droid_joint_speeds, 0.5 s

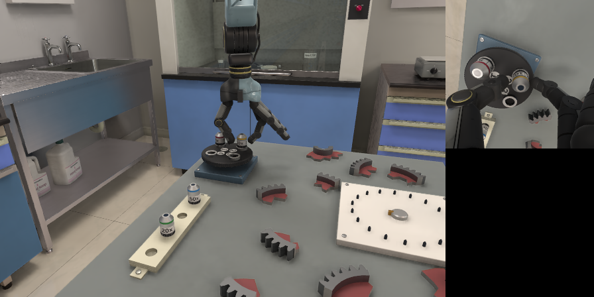R joints 9 66 -24 101 57 26 97, 619 -300 96, -1 -1 -100, -99 -16 1, 37, tips 0 -31 176, 30 123 158, 0 29 178, -30 125 157. Torso joints 901. Camera 463 552 428, 22 -89 -39, -97 -23 -3

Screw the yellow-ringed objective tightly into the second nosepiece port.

[0.00, 0.00, 0.01, 0.01, 0.00, -0.01, -0.01, 0.83, 0.000, 0.012, 0.000, 0.000, 0.000, 0.000, 0.000, -0.012, 0.000, 0.000, 0.000, 0.000, 0.000]
